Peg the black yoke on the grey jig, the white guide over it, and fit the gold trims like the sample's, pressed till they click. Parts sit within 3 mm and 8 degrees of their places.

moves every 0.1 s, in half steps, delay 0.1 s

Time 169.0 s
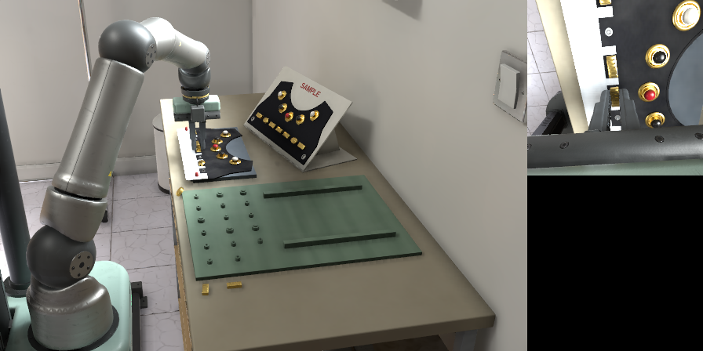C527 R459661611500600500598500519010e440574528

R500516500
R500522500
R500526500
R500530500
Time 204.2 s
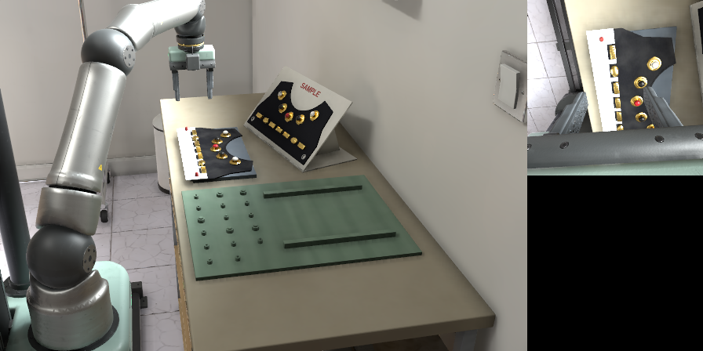C527 R456635630500600500598500519070e427582544

hold
hold
hold
hold
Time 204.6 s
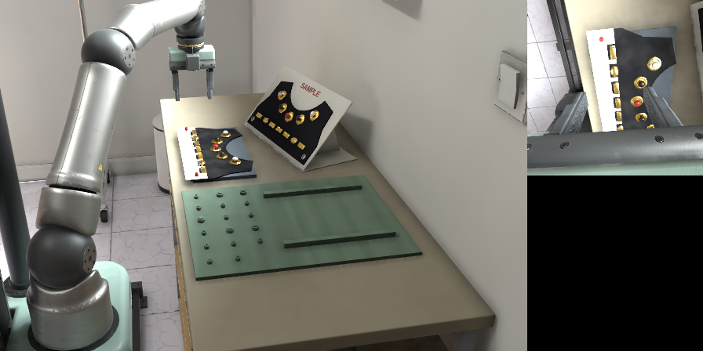C527 R456635630500600500598500519070e427582544

hold
hold
hold
hold
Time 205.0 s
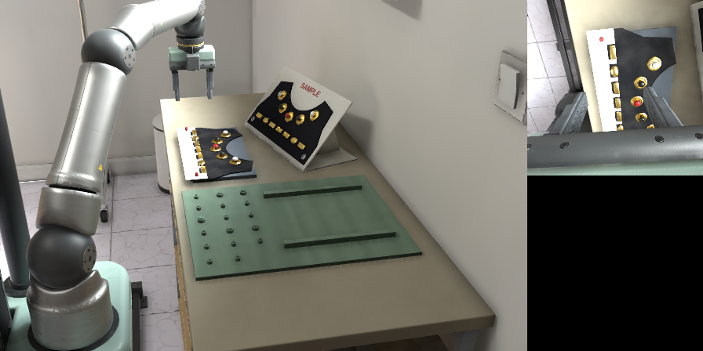C527 R456635630500600500598500519070e427582544

done
